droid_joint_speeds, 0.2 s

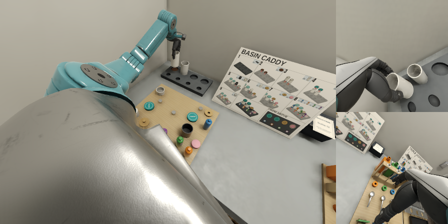R joints 26 57 0 124 53 -91 27, 461 -371 201, 1 0 -100, 100 0 1, 96, tips 15 -12 123, 21 106 124, 4 106 125. L joints 46 52 -3 69 34 -78 17, 545 615 158, -1 -1 -100, -83 -56 2, 47, tips 15 -15 124, 21 -76 125, 4 -77 125. Torso joints 314. Base. Camera 107 59 538, 32 47 -82, 83 -56 0

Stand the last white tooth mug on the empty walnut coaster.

[0.00, 0.00, 0.00, 0.00, 0.00, 0.00, 0.00, 0.00, 0.000, 0.000, 0.000, 0.000, 0.000, 0.000, 0.000, 0.000, 0.000, 0.66, -0.31, -0.30, -1.30, -0.44, 0.67, -0.09, 0.66, 0.000, 0.000, 0.000, 0.000, 0.000, 0.000, 0.000, 0.000, 0.000, 0.000, 0.000, 0.000, 0.00]
